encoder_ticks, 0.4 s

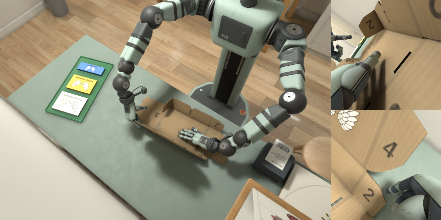R joints 110 15 18 57 -8 -45 -11, 628 -160 913, -40 31 -86, 90 31 -31, 59, tips 13 -11 103, 13 86 105, 5 37 63, -8 34 55. L joints 89 30 53 68 5 -41 -111, 555 92 819, 3 -25 -97, -5 97 -26, 24, tips 46 -87 62, 22 -120 82, 4 -129 86, -15 -121 82. Torso joints 720. Base. Camera 952 234 1878, -38 -30 -88, -58 82 -3
3300,2223,2250,2694,1957,1542,1921,59,13,-11,103,13,86,105,5,37,63,-8,34,55,3063,2389,2651,2823,2105,1576,787,24,46,-87,62,22,-120,82,4,-129,86,-15,-121,82,720,0,0,2048

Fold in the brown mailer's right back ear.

3411,2235,2214,2983,1966,1737,1905,60,13,-10,103,13,89,104,6,36,63,-8,34,56,3069,2362,2623,2816,2137,1589,784,9,47,-87,62,21,-115,84,12,-101,105,-15,-120,84,719,0,0,2048
